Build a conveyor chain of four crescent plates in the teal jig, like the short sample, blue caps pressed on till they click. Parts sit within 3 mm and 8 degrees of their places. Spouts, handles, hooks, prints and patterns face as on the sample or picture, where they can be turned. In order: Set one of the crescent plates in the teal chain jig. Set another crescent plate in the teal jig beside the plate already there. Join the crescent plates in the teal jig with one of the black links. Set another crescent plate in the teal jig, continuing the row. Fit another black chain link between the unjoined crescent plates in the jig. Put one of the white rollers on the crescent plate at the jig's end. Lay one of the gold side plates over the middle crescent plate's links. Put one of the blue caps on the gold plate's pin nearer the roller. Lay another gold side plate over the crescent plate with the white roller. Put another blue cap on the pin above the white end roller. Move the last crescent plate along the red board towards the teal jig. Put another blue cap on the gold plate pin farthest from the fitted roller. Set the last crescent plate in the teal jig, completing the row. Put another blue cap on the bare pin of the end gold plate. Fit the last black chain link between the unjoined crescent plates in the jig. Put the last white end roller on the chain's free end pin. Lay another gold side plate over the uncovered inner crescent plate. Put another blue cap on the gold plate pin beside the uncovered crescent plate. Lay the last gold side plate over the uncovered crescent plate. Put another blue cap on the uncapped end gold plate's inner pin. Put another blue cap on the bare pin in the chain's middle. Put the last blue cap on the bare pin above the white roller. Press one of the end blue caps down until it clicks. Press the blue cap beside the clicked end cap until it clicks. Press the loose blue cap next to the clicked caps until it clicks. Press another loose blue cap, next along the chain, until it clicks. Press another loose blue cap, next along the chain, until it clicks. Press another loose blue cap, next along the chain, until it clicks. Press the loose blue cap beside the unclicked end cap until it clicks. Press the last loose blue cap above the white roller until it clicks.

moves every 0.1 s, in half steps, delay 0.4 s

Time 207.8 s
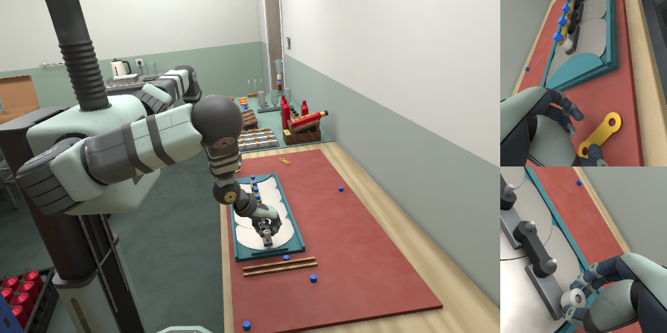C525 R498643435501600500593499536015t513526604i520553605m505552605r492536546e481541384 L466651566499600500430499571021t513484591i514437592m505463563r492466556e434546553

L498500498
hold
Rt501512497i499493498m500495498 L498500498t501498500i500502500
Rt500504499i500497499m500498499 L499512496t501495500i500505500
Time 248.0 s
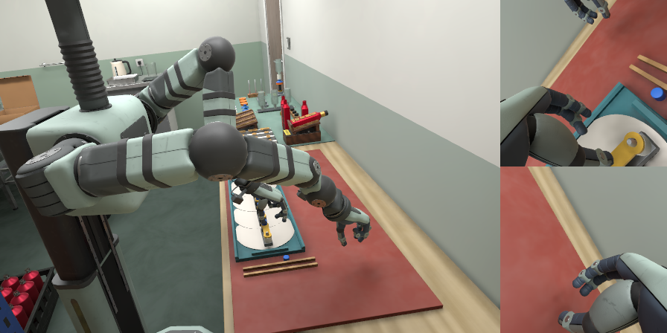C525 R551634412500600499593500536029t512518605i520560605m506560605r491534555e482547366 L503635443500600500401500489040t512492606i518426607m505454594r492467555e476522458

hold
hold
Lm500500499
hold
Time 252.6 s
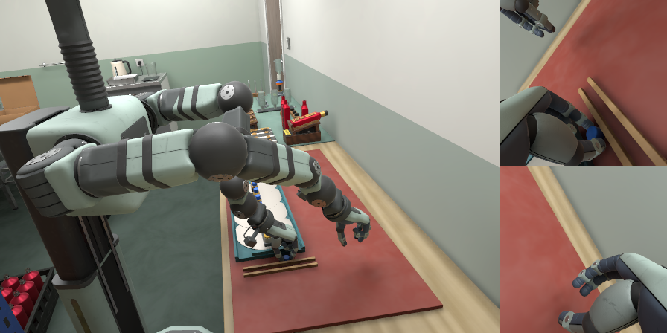C525 R551634412500600499593500536029t512518605i520560605m506560605r491534555e482547366 L509652423499600500401499489006t513474604i513448606m505464563r492467555e485549455

L472460532r500500498
L464454544m500500497r500500498
L461454549
L460458547m500500497r500500498
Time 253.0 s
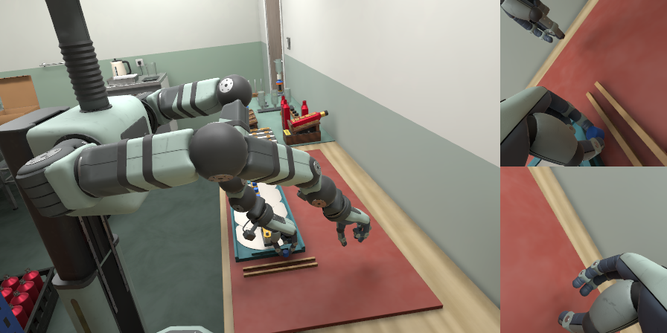C525 R551634412500600499593500536029t512518605i520560605m506560605r491534555e482547366 L509647424500600500401500489004t513473604i513450605m505463560r492467553e484544457

L468468535
L478476525
L488488513m500499498r500499499
hold
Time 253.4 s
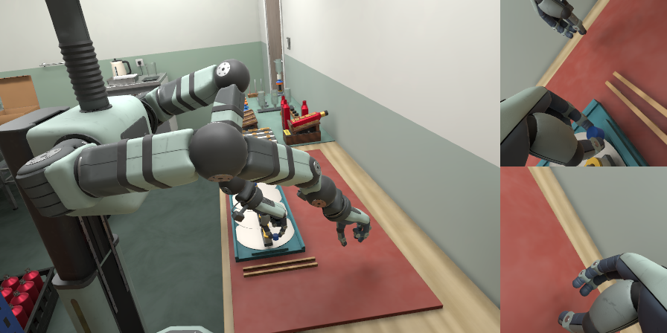C525 R551634412500600499593500536029t512518605i520560605m506560605r491534555e482547366 L503639431500600500401500489004t513473604i513450605m505463557r492467551e484535462

hold
L498510500502500498500r500499499
L498520500e509528492
L498522500
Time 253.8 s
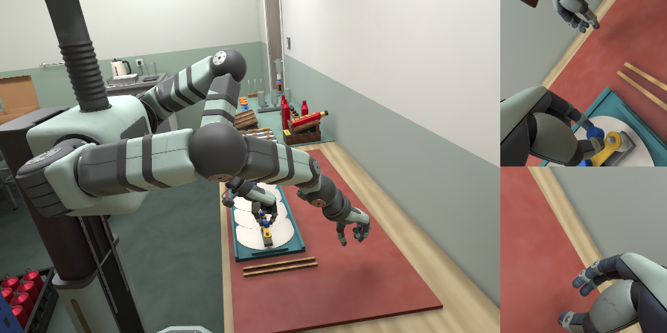C525 R551634412500600499593500536029t512518605i520560605m506560605r491534555e482547366 L498633437500600500401500489004t513473604i513450605m505463555r492466549e483530465

L498516500
Lr499499499
L498502500
hold
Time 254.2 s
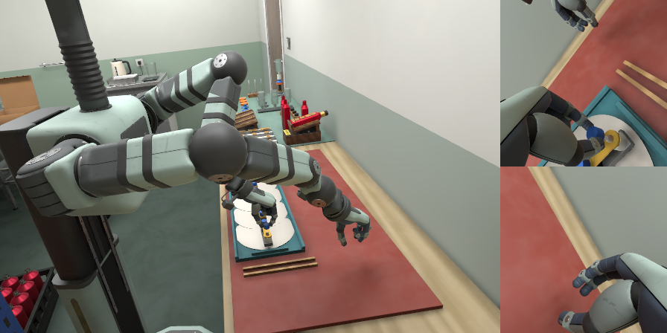C525 R551634412500600499593500536029t512518605i520560605m506560605r491534555e482547366 L498635438501600501401501489004t513473604i513450605m505462553r492465548e483532464

hold
L496498499
hold
L496500501
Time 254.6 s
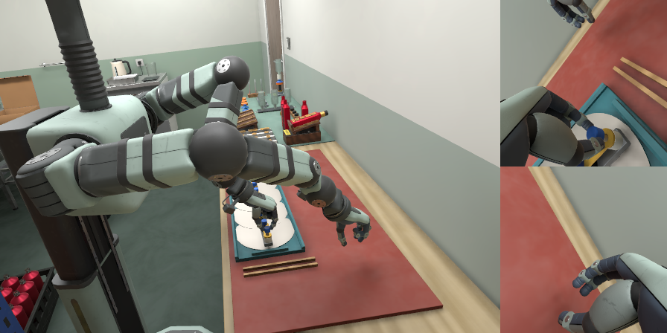C525 R551634412500600499593500536029t512518605i520560605m506560605r491534555e482547366 L498637438501600501401501489004t513473604i513450605m505462553r491464547e484534463

L496500501
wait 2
L498504500500500498500
L498508500
L498512500
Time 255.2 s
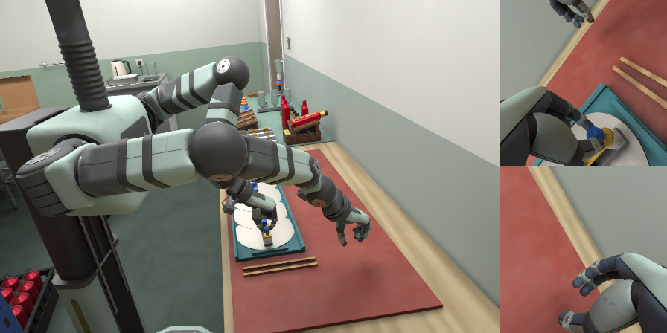C525 R551634412500600499593500536029t512518605i520560605m506560605r491534555e482547366 L497637437501600501401501489004t513473604i513450605m505462553r491464547e484534463

L498512500
L496508501
L496504501
hold
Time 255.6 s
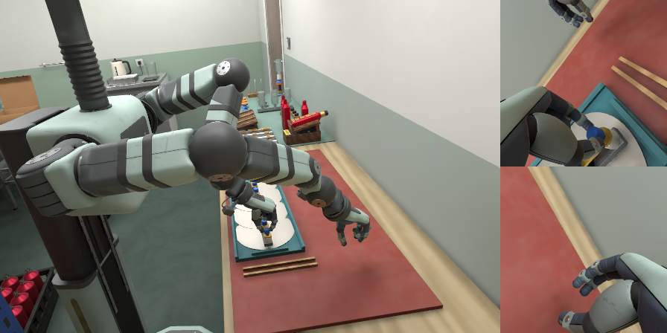C525 R551634412500600499593500536029t512518605i520560605m506560605r491534555e482547366 L497638437501600501401501489004t513473604i513450605m505462553r491464547e484535462

hold
hold
Lt501492498i501507498
L498500500t500499500i500501500
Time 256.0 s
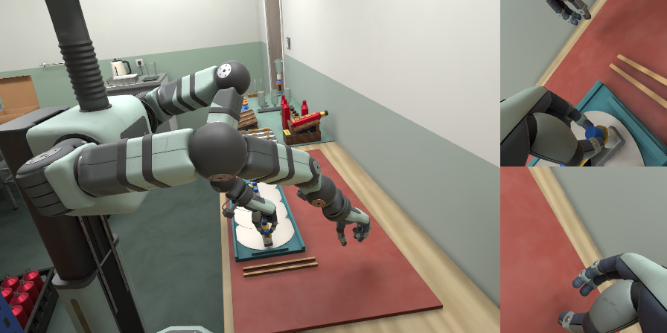C525 R551634412500600499593500536029t512518605i520560605m506560605r491534555e482547366 L497640437501600501401501489004t513473604i513449605m505462553r491464547e484537462

Lt500501500i500499500
hold
Lt500501500i500499500
Lt500501500
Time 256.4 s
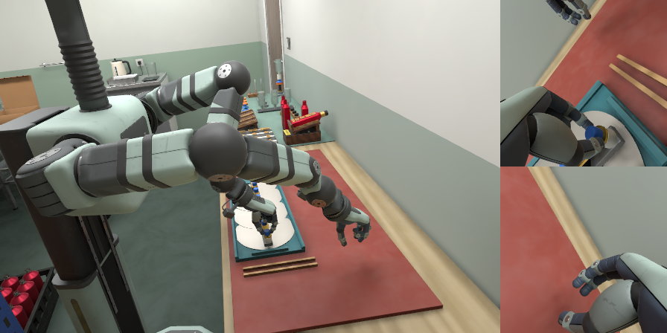C525 R551634412500600499593500536029t512518605i520560605m506560605r491534555e482547366 L497640437501600501401501489005t513473604i513449605m505462553r491464547e484537462

L498498500t500505500i500495500
L496494501t500506500i500494500m500499503r500501504
L496486501m500501506r501503505
L496480503500504498500m500500505r501502506
L496482503499516494500m500500503r500501505
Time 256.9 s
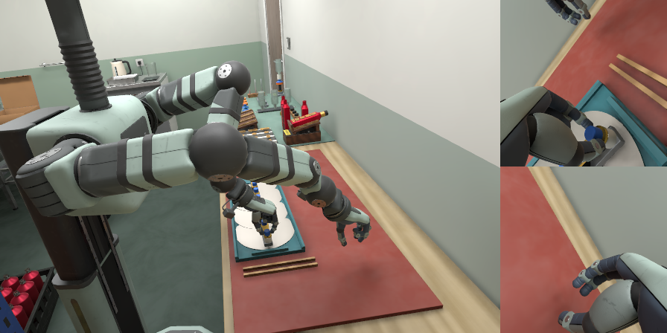C525 R551634412500600499593500536029t512518605i520560605m506560605r491534555e482547366 L498640437501600501401501489008t512475604i513447605m505462553r491464547e484537462

L495486503498528490500m500500502
L495490503499534486500m500500502r500500502
L495490503499534486500m500500502
L495492503500530488500m500500502
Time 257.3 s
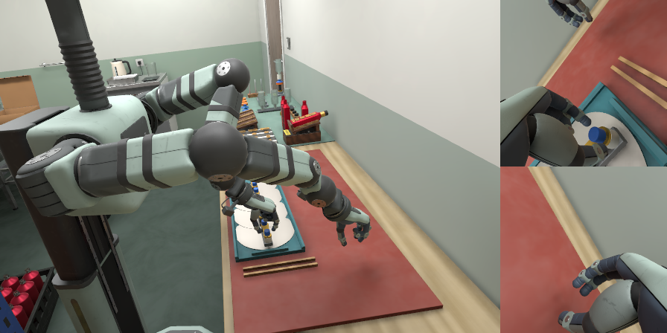C525 R551634412500600499593500536029t512518605i520560605m506560605r491534555e482547366 L497638437502600501400502490016t512480604i513441605m505463558r492466552e484535462

L495492503500524492500i499499500
L495494503
L496496501500504498500m500500501
hold
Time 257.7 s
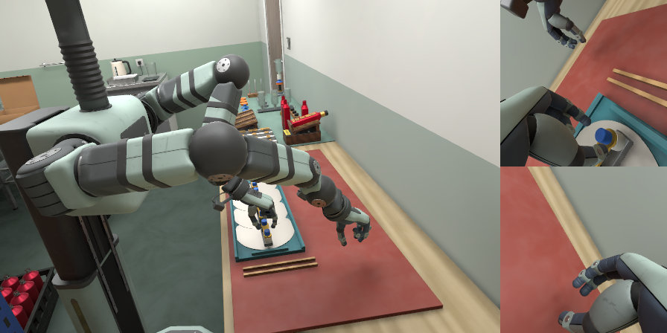C525 R551634412500600499593500536029t512518605i520560605m506560605r491534555e482547366 L497636438510599498401510513016t512481604i513441605m505463560r492466555e484533465

Lm500501501
hold
hold
hold
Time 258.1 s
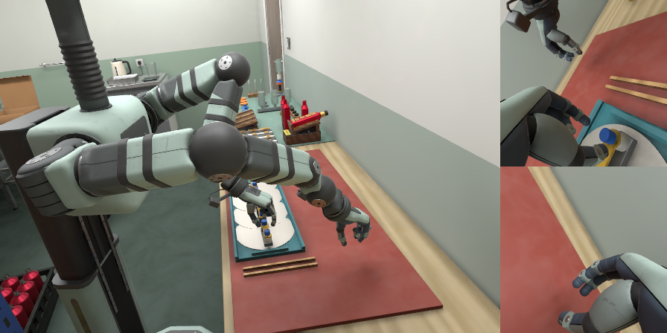C525 R551634412500600499593500536029t512518605i520560605m506560605r491534555e482547366 L497635438514599497404514524017t512481604i512440605m505463561r492466555e485532469

L494500499
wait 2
L498498500
hold
Lt504499500i500497500m500500501
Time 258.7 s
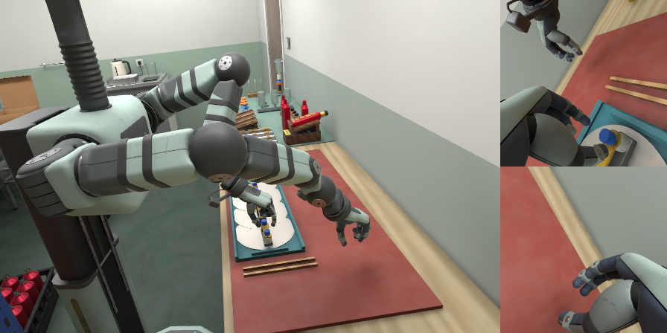C525 R551634412500600499593500536029t512518605i520560605m506560605r491534555e482547366 L497635438514599497404514524016t512481604i512440605m505464562r492466555e485533468

Lt525487498i500484499m500499512r500501506
Lt540470488i503461492m498475538r499493528
Lt539455474i507453484m497431536r496459545
Lt517449464i507461480m499415511r494422527
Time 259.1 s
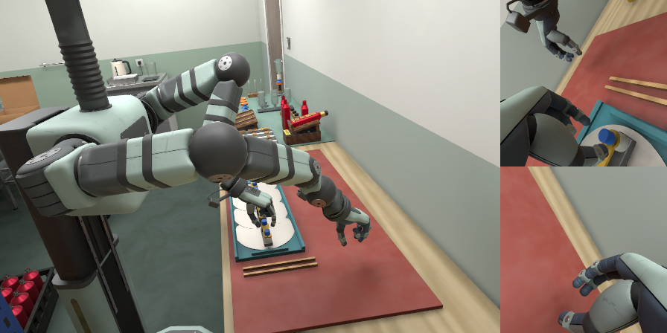C525 R551634412500600499593500536029t512518605i520560605m506560605r491534555e482547366 L497635438514599497404514524016t512481604i512440605m505464562r492466555e485533468

Lt494457467i507478484m501436488r495423500
Lt489476481
Lt492492495i502499500m501494495
Lt498506505i496518515m500516509r500504502
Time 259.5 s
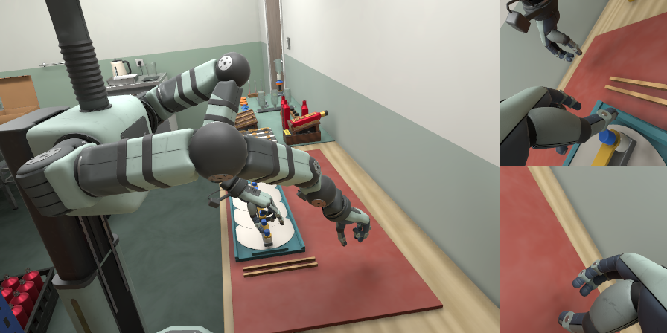C525 R551634412500600499593500536029t512518605i520560605m506560605r491534555e482547366 L497635438514599497404514524021t553455594i515403599m503439602r491459586e485533468

Lt494518511i492546524m499556513r502541515
Lt486529510i494567518m501580486r505575496
Lt475536501i498558506m502565464r505570468
Lt477530495m503531464r503540458
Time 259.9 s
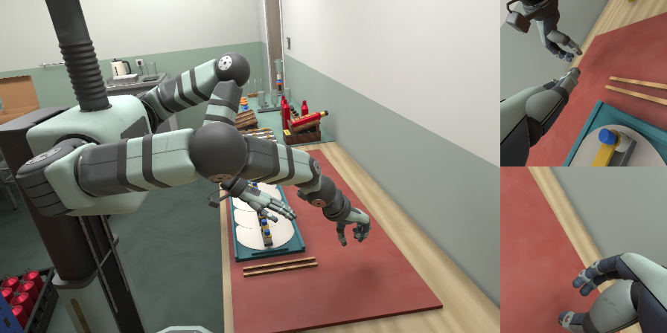C525 R551634412500600499593500536029t512518605i520560605m506560605r491534555e482547366 L497635438514599497404514524023t551415563i521382584m504376591r486384588e485533468

Li500514497
Li500503499m500502494r501502491
Lt495503497i500503499m500500496r501500495
L496504501t497502498m500500496r500500496
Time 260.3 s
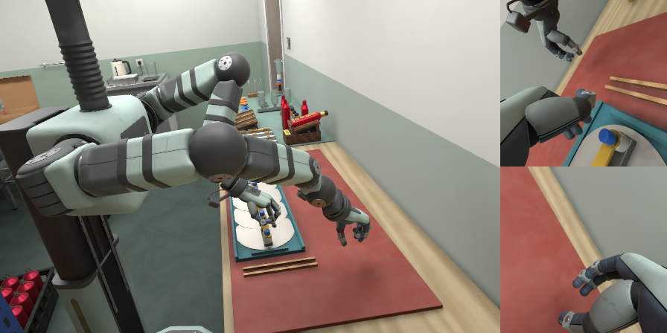C525 R551634412500600499593500536029t512518605i520560605m506560605r491534555e482547366 L497635438514599497404514524000t535441574i514445608m504457584r490456585e485533468

L496514501
L496520501t499501499m500500499
L496520501t499500499
L496518501
